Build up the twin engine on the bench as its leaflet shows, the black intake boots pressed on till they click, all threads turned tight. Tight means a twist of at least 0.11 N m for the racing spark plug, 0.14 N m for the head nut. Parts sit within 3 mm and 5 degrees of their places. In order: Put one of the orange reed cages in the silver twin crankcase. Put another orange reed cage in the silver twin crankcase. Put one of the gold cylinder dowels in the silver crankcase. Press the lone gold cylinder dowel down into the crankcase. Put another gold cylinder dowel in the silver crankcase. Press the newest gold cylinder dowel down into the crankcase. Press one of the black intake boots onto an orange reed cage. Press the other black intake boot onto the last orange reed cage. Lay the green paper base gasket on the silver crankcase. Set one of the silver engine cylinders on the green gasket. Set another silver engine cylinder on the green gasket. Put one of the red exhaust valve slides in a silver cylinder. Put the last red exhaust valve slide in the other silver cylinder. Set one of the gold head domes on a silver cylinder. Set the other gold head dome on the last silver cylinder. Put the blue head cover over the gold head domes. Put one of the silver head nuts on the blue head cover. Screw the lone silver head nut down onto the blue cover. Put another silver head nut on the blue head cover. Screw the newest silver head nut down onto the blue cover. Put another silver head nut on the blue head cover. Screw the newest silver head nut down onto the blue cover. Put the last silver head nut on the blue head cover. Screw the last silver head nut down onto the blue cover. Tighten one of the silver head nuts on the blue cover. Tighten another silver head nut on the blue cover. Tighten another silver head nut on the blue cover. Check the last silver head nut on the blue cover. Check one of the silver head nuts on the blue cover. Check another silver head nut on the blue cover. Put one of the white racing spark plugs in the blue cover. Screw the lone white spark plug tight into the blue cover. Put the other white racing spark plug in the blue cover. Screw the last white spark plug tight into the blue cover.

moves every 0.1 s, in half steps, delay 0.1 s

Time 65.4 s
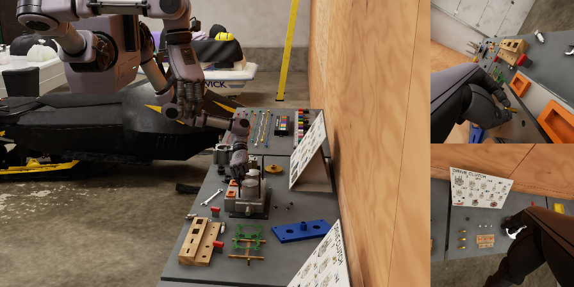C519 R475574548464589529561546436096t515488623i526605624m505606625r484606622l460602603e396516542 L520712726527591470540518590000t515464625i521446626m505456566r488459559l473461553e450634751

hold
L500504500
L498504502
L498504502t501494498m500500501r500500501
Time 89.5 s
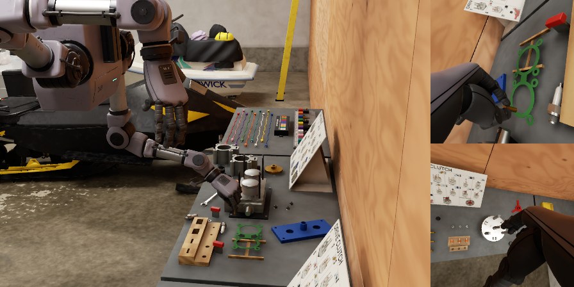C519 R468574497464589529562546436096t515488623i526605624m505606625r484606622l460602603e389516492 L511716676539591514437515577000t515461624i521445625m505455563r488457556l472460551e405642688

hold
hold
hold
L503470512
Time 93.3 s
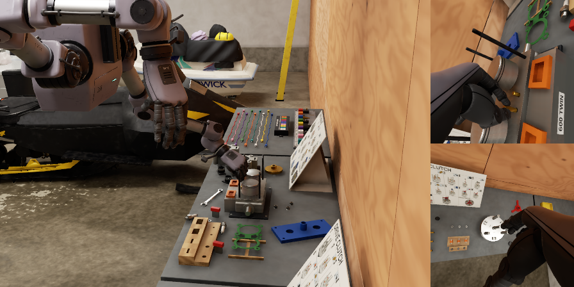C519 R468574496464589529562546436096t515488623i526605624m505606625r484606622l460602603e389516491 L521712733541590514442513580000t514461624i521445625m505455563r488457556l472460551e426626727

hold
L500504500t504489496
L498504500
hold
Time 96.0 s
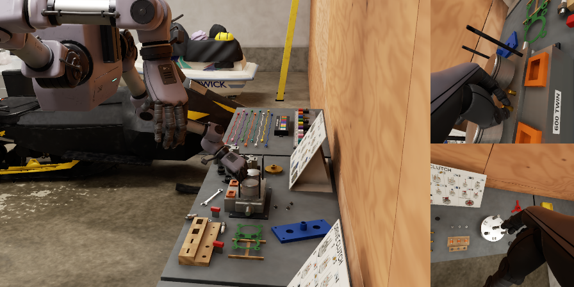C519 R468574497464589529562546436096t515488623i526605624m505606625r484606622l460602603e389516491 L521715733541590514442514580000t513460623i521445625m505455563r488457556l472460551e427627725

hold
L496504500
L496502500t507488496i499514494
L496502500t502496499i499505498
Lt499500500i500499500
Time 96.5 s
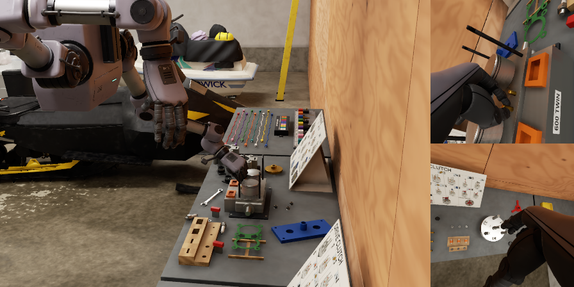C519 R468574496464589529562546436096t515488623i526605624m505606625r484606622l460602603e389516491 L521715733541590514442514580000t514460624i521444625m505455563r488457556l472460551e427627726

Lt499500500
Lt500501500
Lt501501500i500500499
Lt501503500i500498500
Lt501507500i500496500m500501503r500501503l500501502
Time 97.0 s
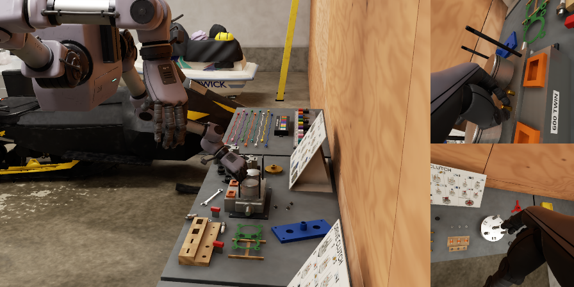C519 R468574496464589529562546436096t515488623i526605624m505606625r484606622l460602603e389516491 L521715733541590514442514580000t513462624i521442626m505455563r488457556l472460551e427627725

Lt501506500i500496500m500501507r500502506l500501504
Lt501504500i500498500m500502507r500503507l500501504
L500496500m500500506r500501505l500501505
L500480502t501501500m500500505r500500504l500501504
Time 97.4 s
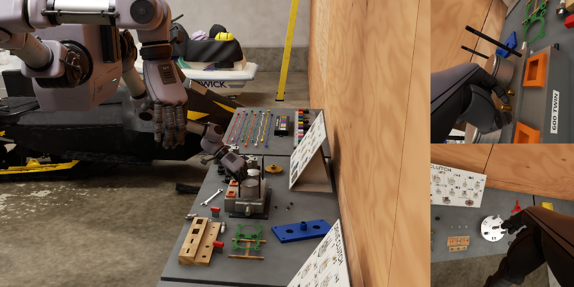C519 R468574496464589529562546436096t515488623i526605624m505606625r484606622l460602603e389516491 L521715733541590514442513580005t514468624i522438625m505457569r489459561l473461554e427627725

L500462502l500501504
L500454502r500500502
L498456500
L500468498498492504500
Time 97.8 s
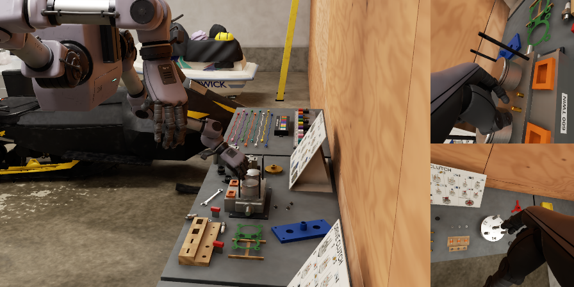C519 R468574496464589529562546436096t515488623i526605624m505606625r484606622l460602603e389516491 L521708734541590514442513580005t515468624i522438626m505457574r489460565l473463559e422625729

L502480498496482506500
L504486498493468511500
L502488500487454513500
L502488500483442511500
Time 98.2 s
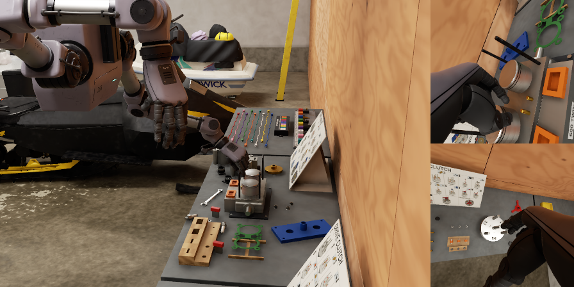C519 R468574496464589529562546436096t515488623i526605624m505606625r484606622l460602603e389516491 L520703733534593517432512572005t515468624i522438626m505457574r489460566l473463560e418624730

L502488500479436508500
L502490500476434504500
L502492502476432500500
L500494502476432496500
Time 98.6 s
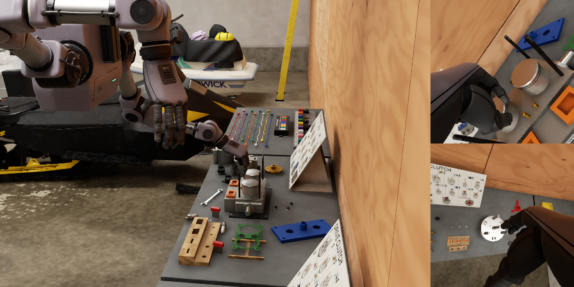C519 R468574496464589529562546436096t515488623i526605624m505606625r484606622l460602603e389516491 L520700734520597514407515533005t515468624i522438626m505457574r489460566l473463560e414629725

L498496502479432492500
L496496502483430485500
L496496498487432481500
L498496498490436481500
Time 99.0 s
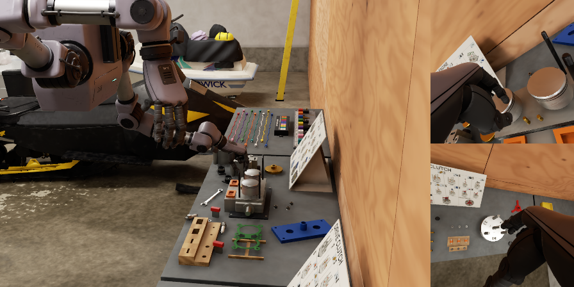C519 R468574496464589529562546436096t515488623i526605624m505606625r484606622l460602603e389516491 L520699734520598509404522482005t515468624i522438626m505457574r489460566l473463560e410633717

L500496500494442480500
L500496498499452484500
L498498498501466488500
L500498500502482494500
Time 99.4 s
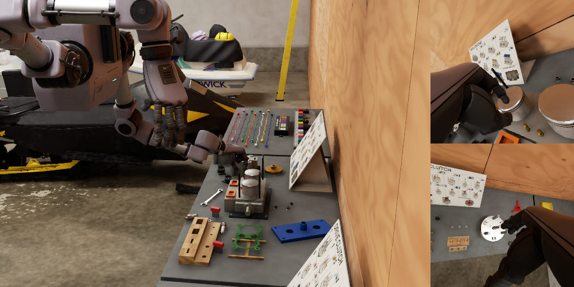C519 R468574496464589529562546436096t515488623i526605624m505606625r484606622l460602603e389516491 L520698733529595515426532442005t515468624i522438626m505457574r489460566l473463560e410637708

L500498502502492498500
L500500500
hold
Li500499500
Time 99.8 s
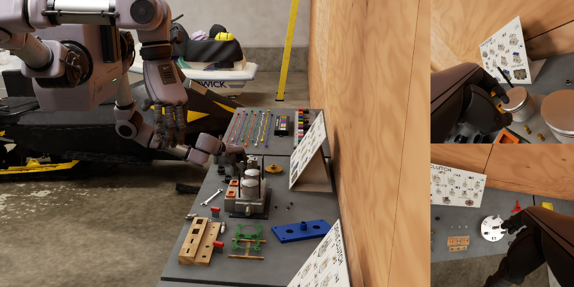C519 R468574496464589529562546436096t515488623i526605624m505606625r484606622l460602603e389516491 L520698734530594518430534437005t515468624i522438626m505457574r489460566l473463560e410638707

Lt514496501i501487502m500499506r500501501
Lt538478492i504458498m500490531r500501516l500501506
Lt549460477i507434483m500448551r499474548l499493528
Lt536447461i507438474m500404530r494423547l492457544
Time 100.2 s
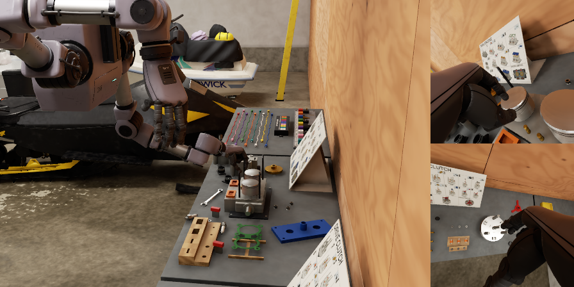C519 R468574496464589529562546436096t515488623i526605624m505606625r484606622l460602603e389516491 L520698734530594518430534438009t531464624i523423628m505457584r489461570l473463561e410638707

Lt504446457i504461476m500405499r492402518l484421523
Lt487463471i502483485m500442480r493425488l484423496
Lt491486490i500498497m500478484l492462487
Lt496500502i499507507m500499500r499490492l498492494
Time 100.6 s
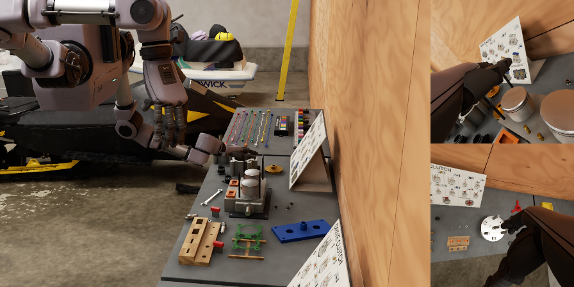C519 R468574496464589529562546436096t515488623i526605624m505606625r484606622l460602603e389516491 L520698734530594518430534438028t562401577i530360601m505355610r481369610l459392598e410638707

Lt497515510i496537525m500538518r502518511l502507505
Lt488528512i493569527m500588508r507570513l508535513
Lt477540507i492580515m500595470r508596479l515570495
Lt469542497i495556502m500564453r506574453l514568466
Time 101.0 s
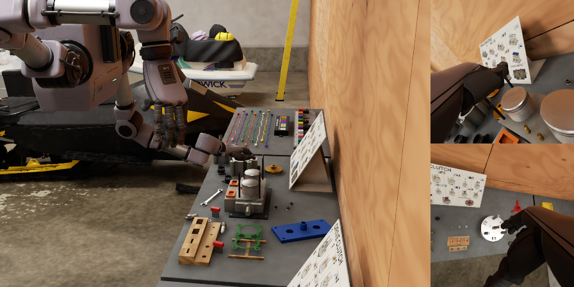C519 R468574496464589529562546436096t515488623i526605624m505606625r484606622l460602603e389516491 L520698734530594518430534438002t554410585i526394624m505393625r483387617l459395598e410638707

Lt475532494r502531453l508541460
Lt486518494
Li500500501m500501494r500500492l500501493
L500504500t496502498i500502500l500500495
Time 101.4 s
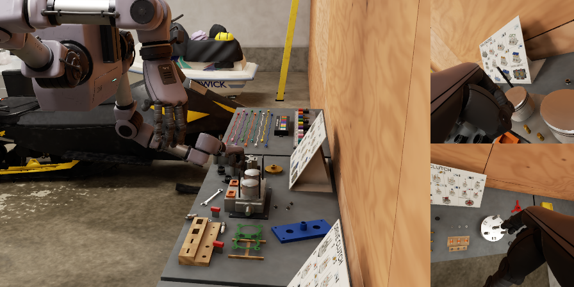C519 R468574496464589529562546436096t515488623i526605624m505606625r484606622l460602603e389516491 L520698734530594518430534438000t524454582i521450625m505457578r489460568l473463564e410638707

L500518500t498501499i500503499m500500497
L500534500l500500497
L500544500
L500548502
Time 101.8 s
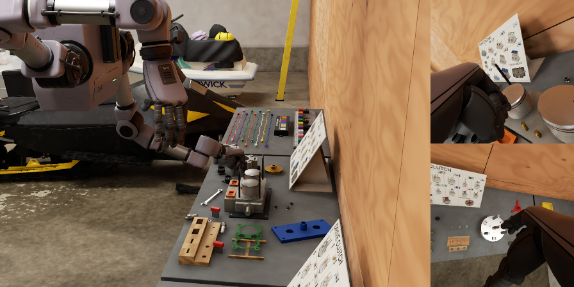C519 R468574496464589529562546436096t515488623i526605624m505606625r484606622l460602603e389516491 L520701734530594518430534438000t521456581i520453625m505457575r489460566l473463560e412638706

L502540502
L500530500
L500516500
hold
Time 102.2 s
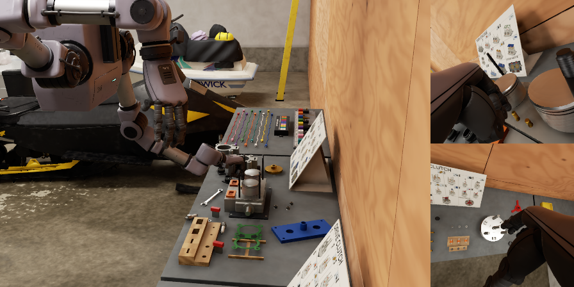C519 R468574496464589529562546436096t515488623i526605624m505606625r484606622l460602603e389516491 L520710734530594518430534438000t521456581i520453624m505457575r489460566l473463560e416639704

L500500500
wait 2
L500502500
L500504498
L500506498
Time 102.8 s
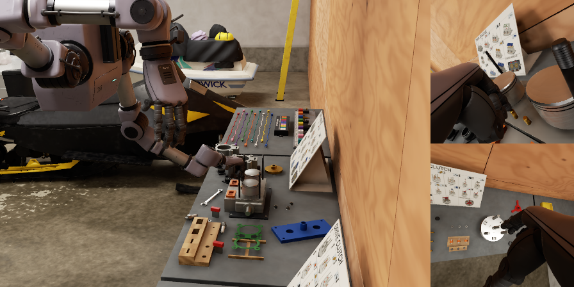C519 R468574496464589529562546436096t515488623i526605624m505606625r484606622l460602603e389516491 L520711734530594518430534438000t521456581i520453624m505457575r489460566l473463560e416639704

L498508498
L498508498
L496510498
hold
